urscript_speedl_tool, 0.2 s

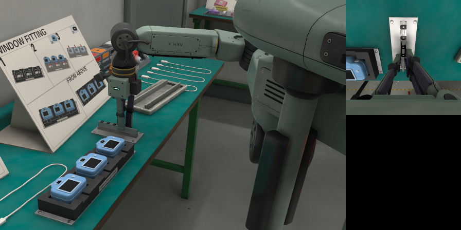R -105 514 986, 1 100 1, 33 -1 94, 11. Base. Camera 556, 3 44 90, 100 -7 0

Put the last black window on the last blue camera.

speedl(in_tool([0.000, 0.001, -0.016, 0.00, 0.00, 0.00]), a=5)
rq_move(255)
set_base([0.000, 0.000, 0.00])
